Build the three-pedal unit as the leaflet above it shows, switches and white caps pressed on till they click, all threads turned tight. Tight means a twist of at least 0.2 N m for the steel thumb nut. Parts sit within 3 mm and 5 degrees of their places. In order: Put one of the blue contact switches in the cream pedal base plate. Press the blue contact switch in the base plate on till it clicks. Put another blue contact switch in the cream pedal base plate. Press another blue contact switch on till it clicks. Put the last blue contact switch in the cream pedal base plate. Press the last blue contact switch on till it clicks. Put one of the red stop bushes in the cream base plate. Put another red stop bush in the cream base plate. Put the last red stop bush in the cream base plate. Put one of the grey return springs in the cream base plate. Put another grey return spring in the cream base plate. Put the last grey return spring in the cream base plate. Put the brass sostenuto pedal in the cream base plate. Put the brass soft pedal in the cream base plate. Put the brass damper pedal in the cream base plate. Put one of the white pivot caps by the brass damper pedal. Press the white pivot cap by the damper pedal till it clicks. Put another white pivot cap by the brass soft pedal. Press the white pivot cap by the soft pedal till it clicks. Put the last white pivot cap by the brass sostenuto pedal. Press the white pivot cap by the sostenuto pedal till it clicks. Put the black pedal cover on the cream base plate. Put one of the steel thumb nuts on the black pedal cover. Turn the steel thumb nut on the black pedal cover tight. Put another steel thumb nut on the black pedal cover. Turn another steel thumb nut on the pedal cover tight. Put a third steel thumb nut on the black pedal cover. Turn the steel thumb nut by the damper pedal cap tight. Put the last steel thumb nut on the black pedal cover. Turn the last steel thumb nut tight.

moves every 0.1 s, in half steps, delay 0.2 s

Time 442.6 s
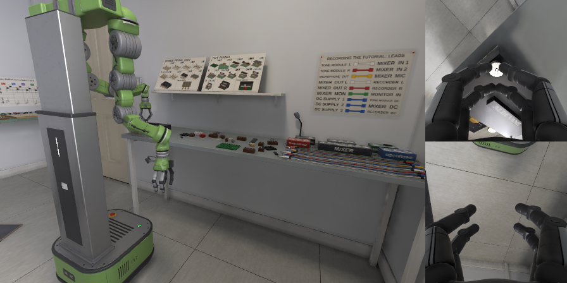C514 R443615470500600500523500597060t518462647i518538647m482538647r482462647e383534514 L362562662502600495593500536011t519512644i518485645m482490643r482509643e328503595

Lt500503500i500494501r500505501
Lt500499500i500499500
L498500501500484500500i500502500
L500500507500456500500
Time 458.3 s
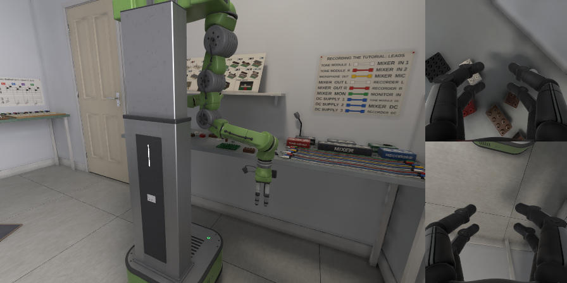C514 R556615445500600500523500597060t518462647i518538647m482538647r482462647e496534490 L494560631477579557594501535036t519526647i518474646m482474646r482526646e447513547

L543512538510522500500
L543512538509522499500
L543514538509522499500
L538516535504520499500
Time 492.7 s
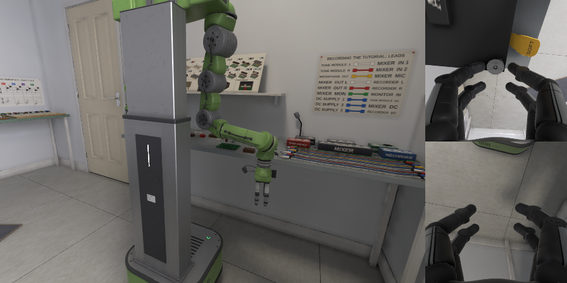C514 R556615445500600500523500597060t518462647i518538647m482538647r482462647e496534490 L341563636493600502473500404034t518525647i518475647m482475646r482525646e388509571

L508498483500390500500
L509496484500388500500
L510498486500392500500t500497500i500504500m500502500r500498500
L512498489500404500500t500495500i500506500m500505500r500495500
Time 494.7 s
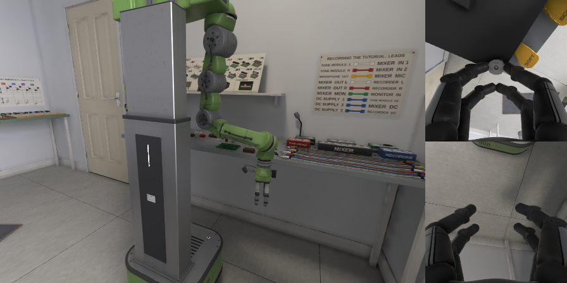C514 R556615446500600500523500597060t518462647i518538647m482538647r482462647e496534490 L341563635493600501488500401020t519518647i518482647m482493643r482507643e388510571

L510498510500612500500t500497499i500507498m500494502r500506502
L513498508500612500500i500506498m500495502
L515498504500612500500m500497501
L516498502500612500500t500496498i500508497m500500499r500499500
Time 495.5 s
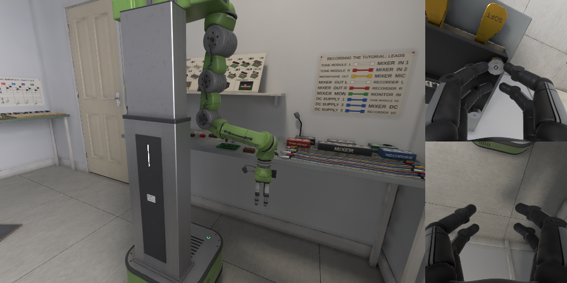C514 R556615446500600500523500597060t518462647i518538647m482538647r482462647e496534490 L347563639501600506402500521021t519518646i518481647m482487644r482512645e388506571

L511496488500612500500t500491497i501517494m500505499r500495498
L510496486500612500500t500493497i501514495m500500501r500501500
L506496484500612500500t500495498i501511496m500496501r500503501
L503496483500612500500t500496499i501509497m500495502r500505502
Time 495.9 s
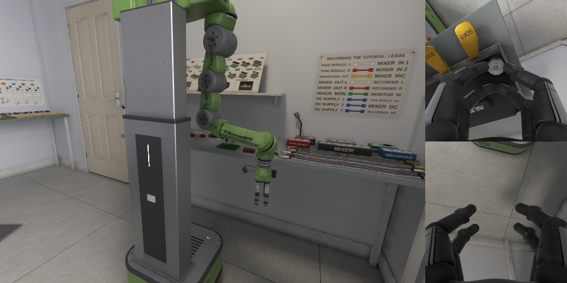C514 R556615445500600500523500597060t518462647i518538647m482538647r482462647e496534490 L350563637506600503450500587020t518517646i518481647m482493643r482507643e389504571

L500496483500612500500t500497499i501508498m500494502r500505502
L498496482500612500500t500496499i501509497m500497501r500503501
L493498483500612500500i501509497
L490498485500610500500t500497499i501507498
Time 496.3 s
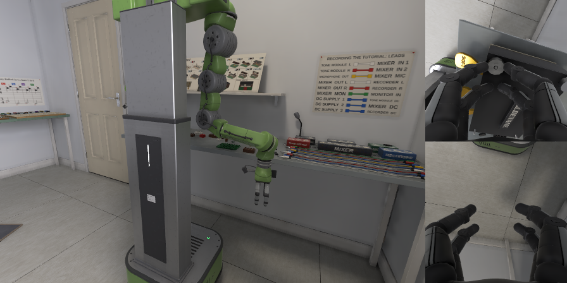C514 R556615445500600500523500597060t518462647i518538647m482538647r482462647e496534490 L350563633506600498530500595021t519518646i518481647m482488645r482512644e389501570

Re498500501 L490496490500600500500t500499500i500502500e498476501
L493496493500576500500t500501500i500499500
L501498497500516500500t500501500i500498500m500499500r500501500
L507498503500456500500t500502499m500498500r500502500
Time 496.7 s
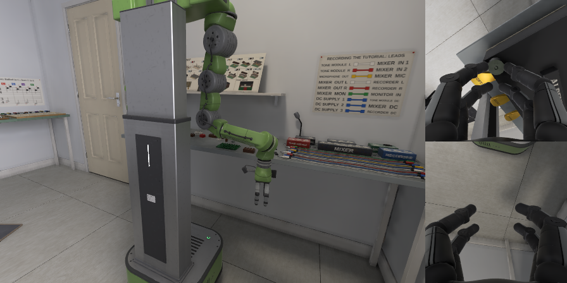C514 R556615445500600500523500597060t518462647i518538647m482538647r482462647e496534490 L348563631504600494584500554022t519518647i518481647m482488645r482512644e389497570

L509498506500416500500t500503500i500498500m500497500r500503500
L510498510500398500500t500506500i500495500m500492501r500508501
L510500510500392500500t500504500i500496499m500491501r500509501
L506498513501392502500m500492501r500508501
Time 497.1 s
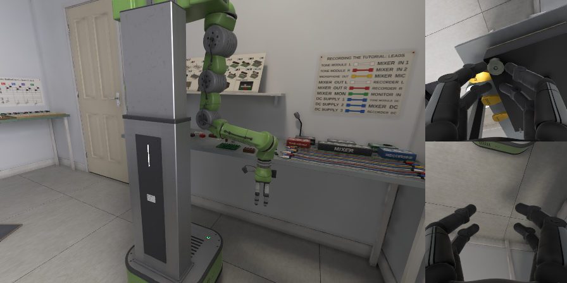C514 R556615445500600500523500597060t518462647i518538647m482538647r482462647e496534490 L349563632505600495565500576027t519521646i518478648m482485645r482514645e389497570

L502498513501392502500m500495501r500506501
L499498513500392500500m500497501
L496498512502392499500m500498501r500502501
L493498512502392499500
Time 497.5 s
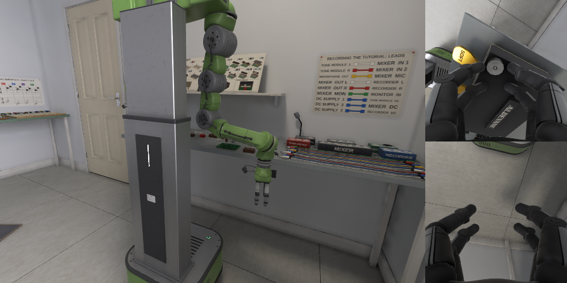C514 R556615445500600500523500597060t518462647i518538647m482538647r482462647e496534490 L350563635506600500490500600034t519525646i518475647m482477646r482523646e389501571

L491498508500392500500
L488498508500392500500
L487498506501392502500
L487498502501392502500
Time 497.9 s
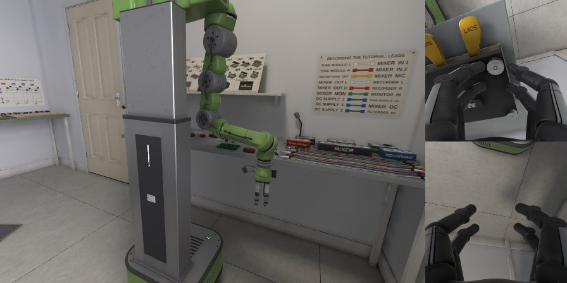C514 R556615446500600500523500597060t518462647i518538647m482538647r482462647e496534490 L348563638504600505422500562034t519525646i518475647m482475647r482525647e388504571

L486500497500392500500
L485500496500394500500t500498500i500503500m500503500r500497500
L487500495500406500500t500492500i500508500m500508500r500492500
L491500494501422502500t500489500i500512500m500512500r500488500
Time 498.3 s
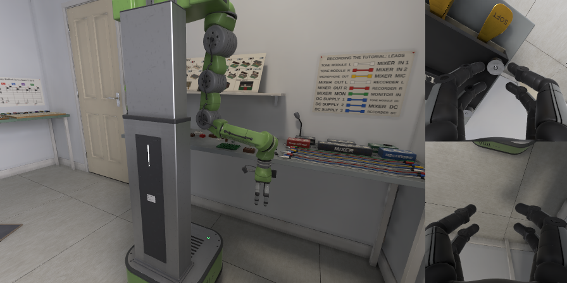C514 R556615445500600500523500597060t518462647i518538647m482538647r482462647e496534490 L345563639499600507401500487034t519525646i518475647m482475647r482525647e388507571

L496498493501454502500t500497500i500503500m500502500r500498500
Lt500494497i500512495m500511495r500489495
Lt500482491i500528486m500525487r500475487
Lt500473485i500541475m500537477r500463477
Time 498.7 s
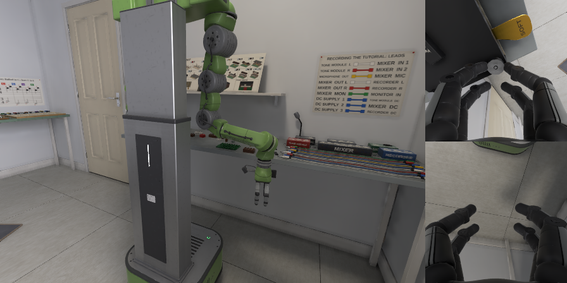C514 R556615445500600500523500597060t518462647i518538647m482538647r482462647e496534490 L343563638495600506417499444023t519518647i518480647m482483647r482517647e388508571

L502496499502504499500i500539477m500527483r500473483
L504496499502528499500t500472485i500541476m500526483r500474483
L508494502499554498500r500474484
L512494504499576498500t500473486
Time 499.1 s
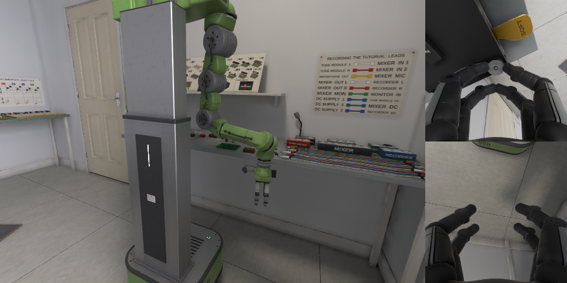C514 R556615446500600500523500597060t518462647i518538647m482538647r482462647e496534490 L343564638496600506415500447018t519516645i518482646m482495641r482505641e388509570

L514494503502590499500
L516494499503594501500
L515494497501594502500
L515494494500596500500
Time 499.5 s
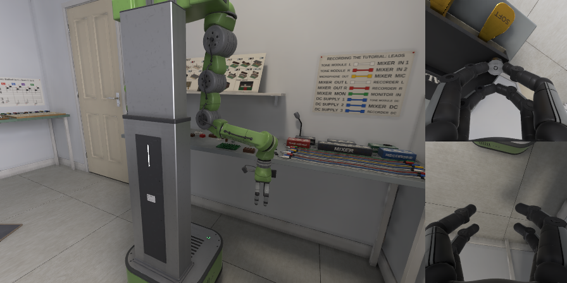C514 R556615446500600500523500597060t518462647i518538647m482538647r482462647e496534490 L346563639501600507400501502018t519516645i518482646m482495641r482505641e388507571

L514494493500594500500
Re498500501 L512494492500584500500e499482503
L509494492500568500500e501484502
L505494494500540500500e501492502
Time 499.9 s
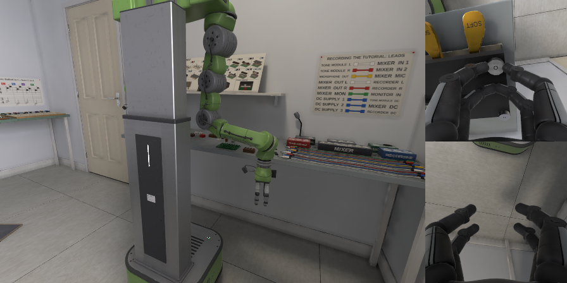C514 R556615446500600500523500597060t518462647i518538647m482538647r482462647e496534490 L349563638505600506424500565018t519516645i518482646m482495641r482505641e388506570

Le501496502
hold
hold
hold
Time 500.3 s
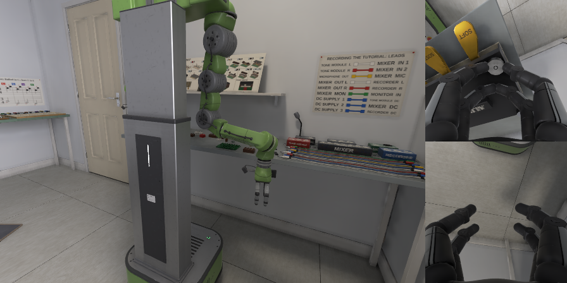C514 R556615446500600500523500597060t518462647i518538647m482538647r482462647e496534490 L350563637507600504442500582018t519516645i518482646m482495641r482505641e388504570

hold
L502492499
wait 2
L501492494501516502500
L502492492501530502500
L503492491501540502500
L503492491498544501500
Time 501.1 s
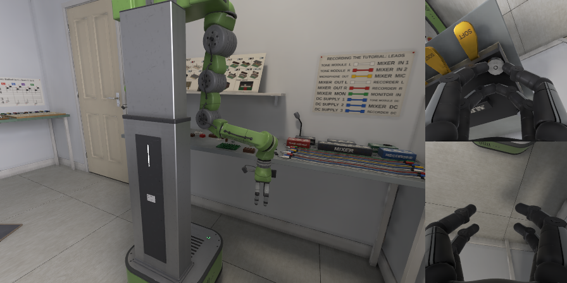C514 R556615446500600500523500597060t518462647i518538647m482538647r482462647e496534490 L350563637507600504445500584018t519516645i518482646m482495641r482505641e388504570

L502492489498548501500
L502492489501548502500
L502492489501542502500i501541475r500474483
L502492492500534500500i501541475
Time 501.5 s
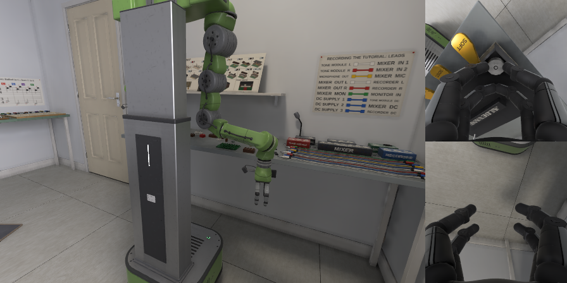C514 R556615446500600500523500597060t518462647i518538647m482538647r482462647e497534490 L350563636508600502474500597018t520516645i518482646m482495641r482505641e388502570

L501494494500522500500t498472485i501540475
Li501540475
Li502540475
Li502540475
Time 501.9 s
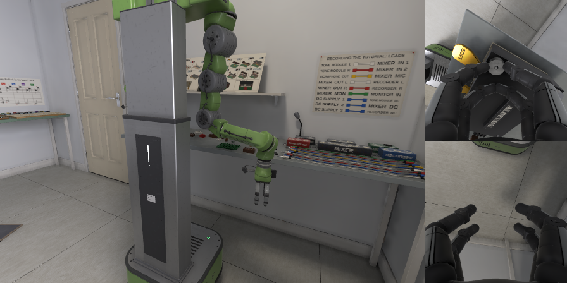C514 R556615446500600500523500597060t518462647i518538647m482538647r482462647e497534490 L350563635508600500498500600018t520517646i518482646m482495641r482505641e388502570

Lt499478490i501532484m500520489r500480489
Lt500492497i501512496m500507497r500493497
Lt500501500i500499500m500499500r500501500
Lt500501500
Lt500501500i500499500m500499500r500501500
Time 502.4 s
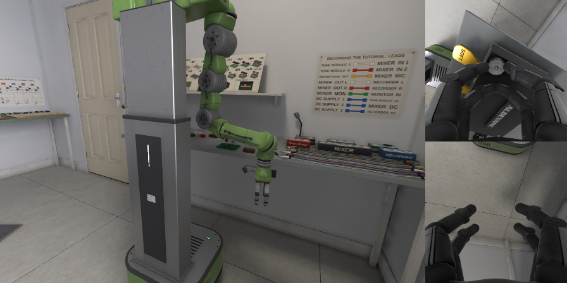C514 R556615446500600500523500597060t518462647i518538647m482538647r482462647e496534490 L350563635508600500498500600020t520518646i518482647m482494642r482506642e388502570

Lt500502500i500499500m500499500r500502500
Lt500505500i500495500m500492501r500508501
Lt499506500i500494500m500488503r500513503
Lt499504500i500496499m500487503r500513503
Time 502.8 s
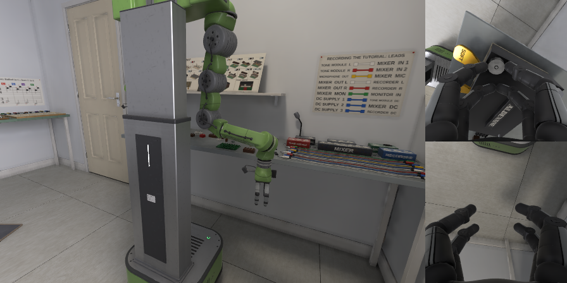C514 R556615445500600500523500597060t518462647i518538647m482538647r482462647e496534490 L350563635508600500499500600025t520521646i518479647m482492642r482508642e388501570

Lt499501500i500499500m500490503r500510503
L501496497m500493502r500506502
L499490498r500504501
L497482499
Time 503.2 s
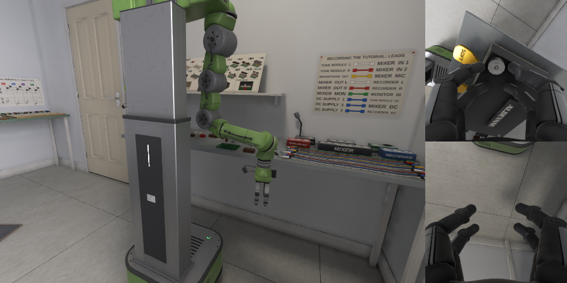C514 R556615446500600500523500597060t518462647i518538647m482538647r482462647e496534490 L350563635508600500499500600034t519525646i518475646m482479645r482522646e388501570

L499476498502498499500
L502474499502500499500m500499500
L508478497500504500500
L517484496498510501500t500501500i500499500m500498500r500501500
